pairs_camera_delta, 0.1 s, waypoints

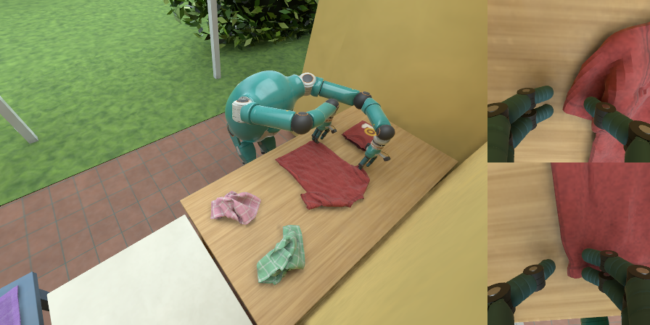R 446 -140 1352, -1 64 77, -84 41 -36, 29, tips 0 -24 146, 12 22 146, -12 22 146. L 643 15 1226, -3 65 76, -81 43 -40, 33, tips 0 26 146, 12 -25 146, -12 -25 147. Base. Camera 1763, 2 -65 -76

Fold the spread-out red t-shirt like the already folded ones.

R: position x=+1 y=+3 z=+3 rotation rx=+0.0 ry=-0.1 rz=-0.2 grip=+1 thumb thumb_x=+0 thumb_y=+0 thumb_z=+0 index index_x=+0 index_y=+0 index_z=+0 middle middle_x=+0 middle_y=+0 middle_z=+0 | L: position x=-1 y=+3 z=+3 grip=+1 thumb thumb_x=+0 thumb_y=+0 thumb_z=+0 middle middle_x=+0 middle_y=+0 middle_z=+0 | base forward=+0 left=-1 turn_left=+0.0
